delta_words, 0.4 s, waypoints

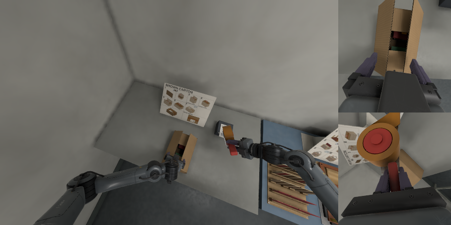R 355 722 158, -47 80 38, 30 55 -78, 26. L 44 836 96, 18 91 38, 91 0 -42, 94. Base. Head 0 63. Camera 1035, 0 89 45, 100 0 0

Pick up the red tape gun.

R left 112 up 18 away 86 tipnear 12 cw 16 tipleft 19 close 16 L right 0 tipaway 0 B500500500
